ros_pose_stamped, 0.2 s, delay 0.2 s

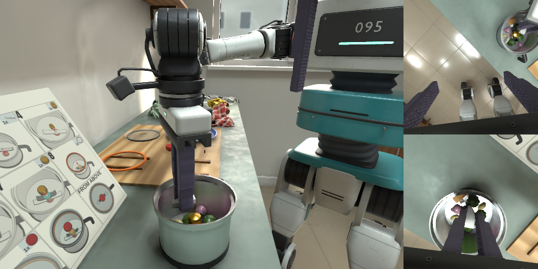R 560 -156 102, -1 0 -100, -47 -88 1, 19. L 465 45 301, 0 0 -100, 0 -100 0, 128. Base. Camera 786 82 334, -71 -62 -33, -66 75 1
right_pose: {position: {x: 0.5596, y: -0.1564, z: 0.1019}, orientation: {x: 0.970, y: -0.242, z: -0.007, w: 0.003}}
right_gripper: {position: 0.0195}
left_pose: {position: {x: 0.4654, y: 0.0450, z: 0.3014}, orientation: {x: -1.000, y: 0.000, z: -0.001, w: 0.000}}
left_gripper: {position: 0.1280}
base: {forward: 0.0000, left: 0.0000, turn_left: 0.000}

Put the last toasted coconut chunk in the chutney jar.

right_pose: {position: {x: 0.5748, y: -0.1632, z: 0.0620}, orientation: {x: 0.970, y: -0.242, z: -0.003, w: 0.001}}
right_gripper: {position: 0.0172}
left_pose: {position: {x: 0.4655, y: 0.0448, z: 0.3014}, orientation: {x: -1.000, y: 0.000, z: 0.000, w: 0.000}}
base: {forward: 0.0001, left: 0.0000, turn_left: 0.001}
